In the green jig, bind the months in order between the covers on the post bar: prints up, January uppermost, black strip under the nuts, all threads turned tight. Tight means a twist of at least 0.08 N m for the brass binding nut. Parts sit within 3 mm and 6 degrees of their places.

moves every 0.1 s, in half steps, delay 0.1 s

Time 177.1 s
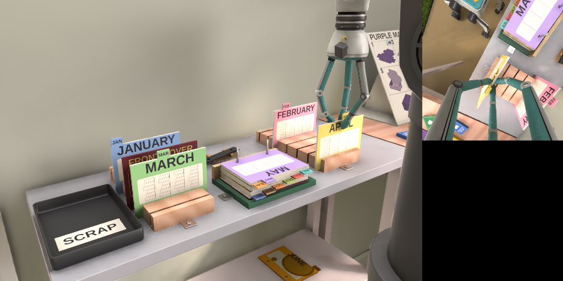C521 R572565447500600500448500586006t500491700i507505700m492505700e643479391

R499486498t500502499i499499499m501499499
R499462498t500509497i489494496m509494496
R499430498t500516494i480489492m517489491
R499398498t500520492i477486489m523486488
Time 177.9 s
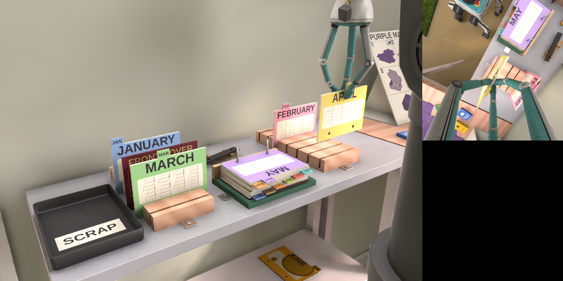C521 R572545447500600500448500586000t500492699i504503699m496503699e647470393

R486408493486514517500
R479430492480520524500
R476448491477524528500
R476460491476526530500
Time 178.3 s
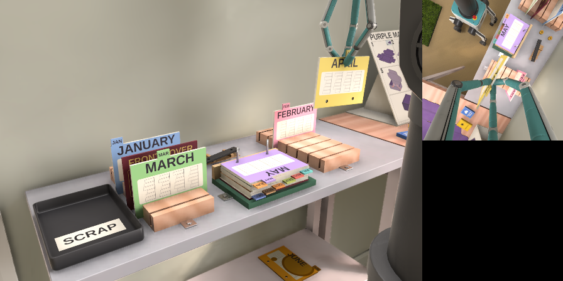C521 R570529446491599494454501589000t500492699i504503699m496503699e649464395

R476468491475528533500
R477474488475530533500
R477480488475530533500
R476486486476530530500
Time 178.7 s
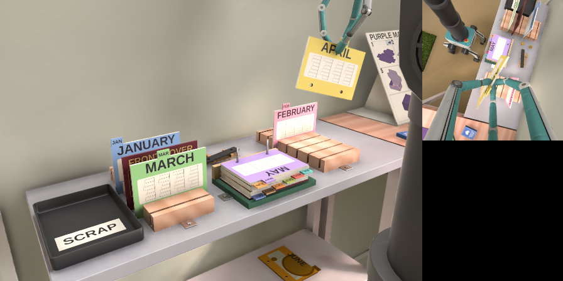C521 R565523445472594484468507595000t500492699i504503699m496503699e652461393

R478492486476530530500
R478498486476530530500
R480502485476530530500
R480506485478532530500
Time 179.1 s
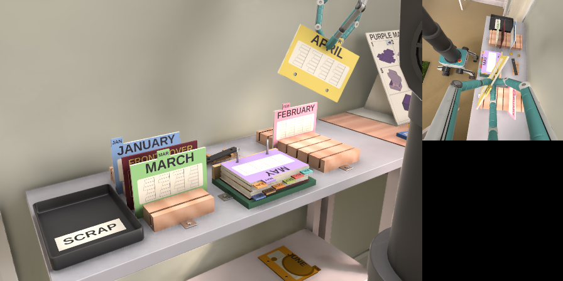C521 R560521442452585478483516597000t500492699i504503699m496503699e656458390

R481512482478532530500
R480516480476532530500
R480520480476532528500
R482522480476532528500
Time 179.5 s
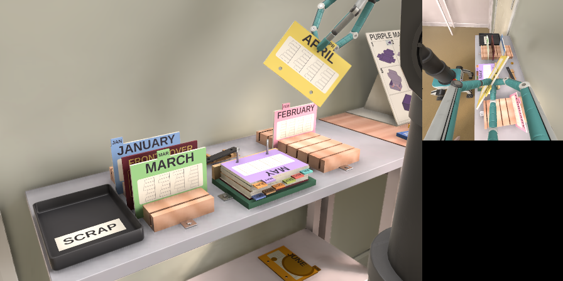C521 R555522440432570478499529596000t500492699i504503699m496503699e661458383

R482526480477534528500
R483528477477534528500
R483530477477534528500
R480532476477532528500
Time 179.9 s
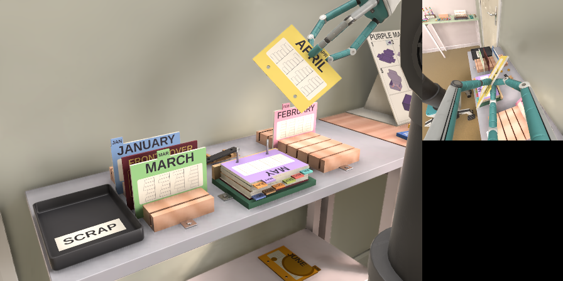C521 R551525438419557483510541591000t500492699i504503699m496503699e663462378

R480536476477534528500
R481538473477534526500
R483540472477534526500
R483540472477534526500
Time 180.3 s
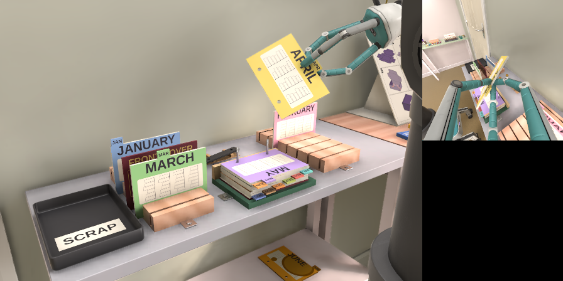C521 R547531435409541493519555582000t500492699i504503699m496503699e664472367

R481540473477534526500
R481542473477534526500
R481542471477536526500
R482542471476536524500
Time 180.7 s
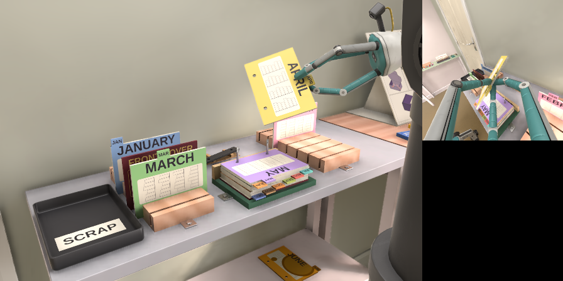C521 R544537432404527507524568569000t500492699i504503699m496503699e661484355

R482542469476536524500
R482542469478536523500
R482544469478536523500
R482542469477536521500
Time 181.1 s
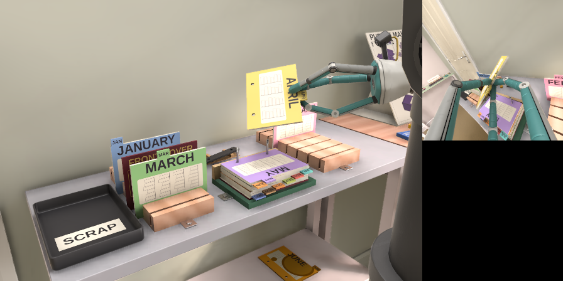C521 R541543428404515524526581553000t500492699i504503699m496503699e656494340

R482540469475536522500
R480538470477536521500
R480536470477538521500
R479536468477538521500
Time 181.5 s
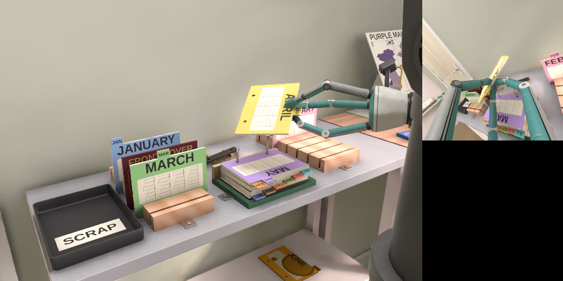C521 R539550425410507543524590536000t500492699i504503699m496503699e647503324

R481534467476538520500
R479534468478538519500
R479532468478538519500
R479530468478540519500
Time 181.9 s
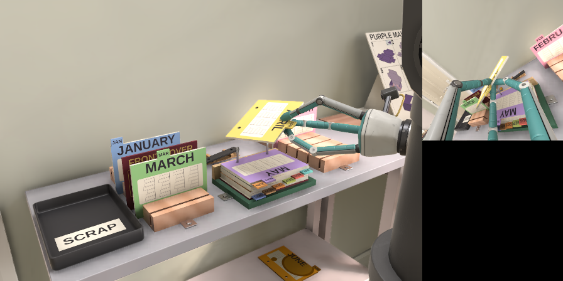C521 R536556421421504561519596518000t500492699i504503699m496503699e635509307

R480526470477540517500e407508410
R480524470479540516500e404502414
R481520473480536513500e408498423
R485518476483530512500e416496435
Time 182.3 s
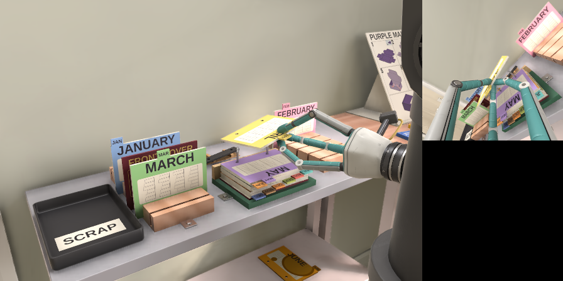C521 R534561417436505577511599502000t500492699i504503699m496503699e619511292

R488510483488522508500
R494506492
hold
hold
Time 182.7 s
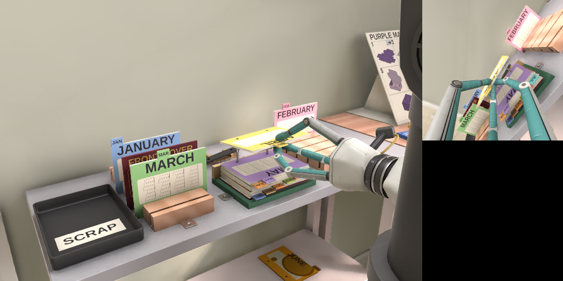C521 R533564414448509585505600493000t500492699i504503699m496503699e606510282

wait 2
R497498499
hold
R496498500
R496498502
hold
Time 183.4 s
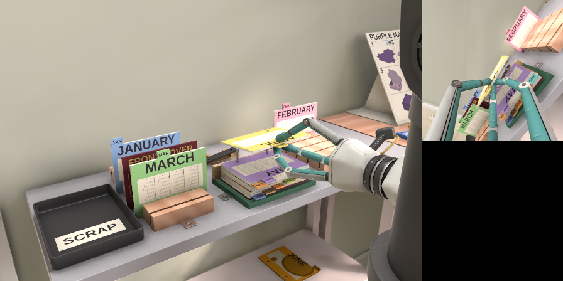C521 R533564414448509585505600493000t500492699i504503699m496503699e606510282

hold
hold
R498504501501502502500
R498512501503502503500
